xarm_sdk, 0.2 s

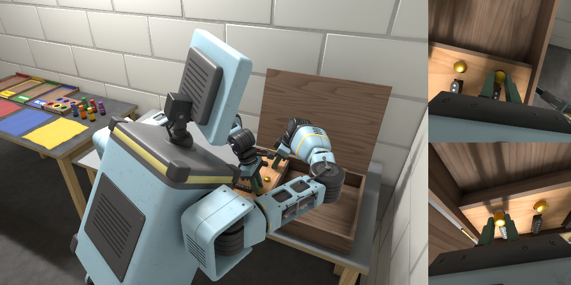R 578 -24 85, -12 33 -94, -94 -34 -1, 22. L 407 -77 88, 12 -32 -94, -94 -35 0, 22. Base. Camera -277 -628 891, 54 63 -56, 74 -67 -3
right.set_servo_cartesian([578.1, -23.8, 85.1, -179.6, 20.7, -69.8])
right.set_gripper_position(172)
left.set_servo_cartesian([406.8, -77.3, 87.7, -179.7, -19.7, -69.7])
left.set_gripper_position(172)
base.move(0.0, 0.0, 0.0)

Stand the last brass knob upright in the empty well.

right.set_servo_cartesian([578.1, -23.8, 82.1, -179.6, 20.7, -69.8])
right.set_gripper_position(10)
left.set_servo_cartesian([406.8, -77.3, 84.7, -179.7, -19.7, -69.7])
left.set_gripper_position(2)
base.move(0.0, 0.1, 0.0)
